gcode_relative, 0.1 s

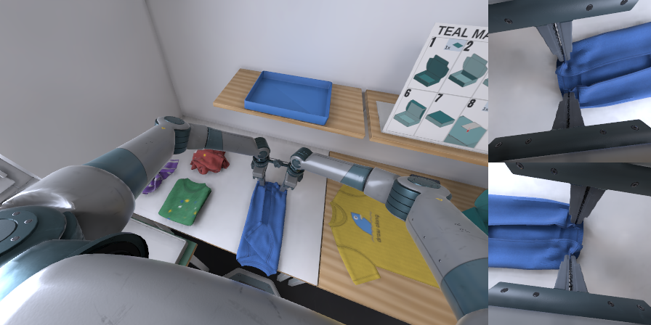R 614 -23 798, 1 12 -99, 100 -1 1, 3. L 617 82 798, 1 -12 -99, -100 1 -1, 2. Base. Head 18 52. Camera 128 24 1593, 58 19 -79, 31 -95 0

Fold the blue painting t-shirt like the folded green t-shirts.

T1 G91 G1 X-0.1 Y0.5 Z-0.9 A0.0 B0.0 C0.0 S2.3
T2 G91 G1 X0.0 Y0.0 Z0.0 A0.0 B0.0 C0.0 S1.7
